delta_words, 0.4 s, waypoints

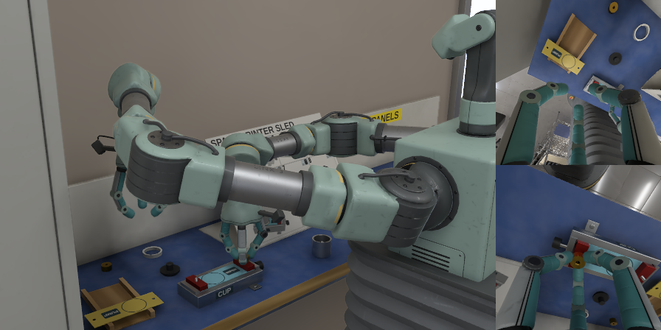R -15 614 1188, 2 100 3, -87 3 -49, 18, tips 0 -18 145, 14 8 145, -14 8 145. L -210 451 1079, 0 100 0, -17 0 99, 37, tips 0 26 146, 23 -13 146, -23 -13 147. Base. Camera 672, 0 32 95, 100 1 0

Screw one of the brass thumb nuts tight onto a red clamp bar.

R right 1 down 1 tipaway 0 close 1t500499500i501500500m499500500 L right 0 open 1t500500500i500500500m500500500 B500500500
